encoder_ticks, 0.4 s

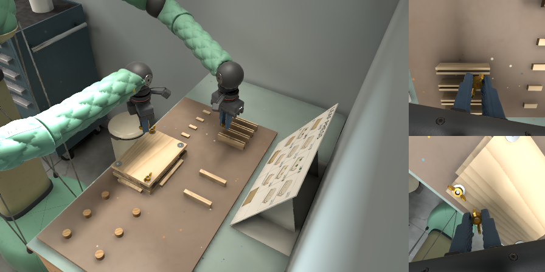R joints 59 10 -91 97 58 -87 31, 592 197 123, 0 0 -100, 84 -55 0, 15. L joints 43 45 -54 85 58 -86 -72, 815 378 107, 0 0 -100, -98 22 0, 15. Torso joints 934. Base. Camera 1178 -439 888, -35 64 -69, 86 51 3
2714,2166,1010,3152,2705,1056,2402,15,2534,2556,1431,3012,2709,1075,1231,15,934,0,0,2048

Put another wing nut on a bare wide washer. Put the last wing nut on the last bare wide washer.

2741,2217,982,3200,2725,1082,2204,0,2497,2548,1456,3095,2679,1036,1492,0,934,0,0,2048
